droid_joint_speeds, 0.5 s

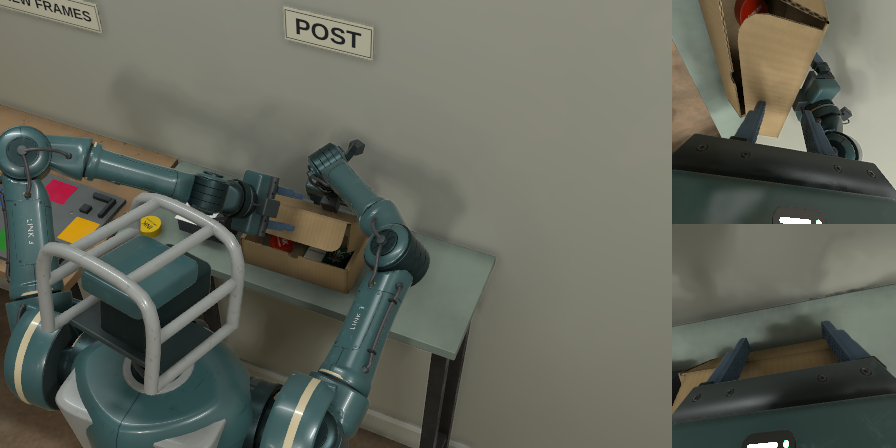R joints 112 8 -118 62 -78 64 53, 643 -49 63, 41 1 -91, -1 -100 -2, 100. L joints 139 26 -123 116 -103 34 2, 496 0 169, 64 -44 -63, 70 -1 71, 50. Torso joints 256. Base. Camera -533 -489 1266, 66 26 -71, 36 -93 0

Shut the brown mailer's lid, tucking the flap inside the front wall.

[0.00, 0.00, 0.00, 0.01, 0.00, 0.00, 0.01, 0.09, -0.22, 0.03, 0.01, 0.12, -0.63, 0.09, 0.40, 0.72, 0.000, 0.000, 0.000, 0.000]
